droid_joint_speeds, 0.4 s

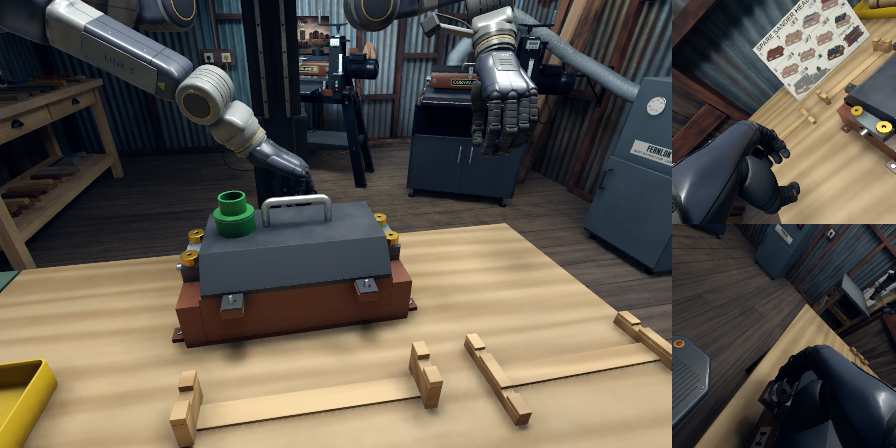R joints 31 89 -120 108 99 -28 -32, 333 -5 104, 2 -1 -100, -13 99 -1, 22, tips 14 29 124, 24 65 125, 6 66 125, -10 42 56, -22 42 51. L joints 89 101 -98 119 78 -44 30, 427 315 235, 1 0 -100, -99 14 -1, 34, tips 15 -23 124, 21 -71 125, 4 -71 125, -12 -72 121, -28 -74 110. Torso joints 676. Base. Camera 936 -27 397, -86 16 -48, 19 98 0

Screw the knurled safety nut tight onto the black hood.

[0.16, -0.21, 0.05, 0.30, -1.63, -0.18, 2.02, 0.93, -0.003, -0.011, 0.001, 0.000, 0.004, 0.000, 0.000, 0.007, 0.003, 0.000, 0.000, 0.000, 0.000, 0.000, 0.000, 0.01, 0.01, 0.00, 0.01, 0.00, 0.00, 0.00, 0.65, 0.000, 0.000, 0.000, 0.000, 0.000, 0.000, 0.000, 0.000, 0.000, 0.000, 0.000, 0.000, 0.000, 0.000, 0.000, 0.000, 0.000, 0.000, 0.000]
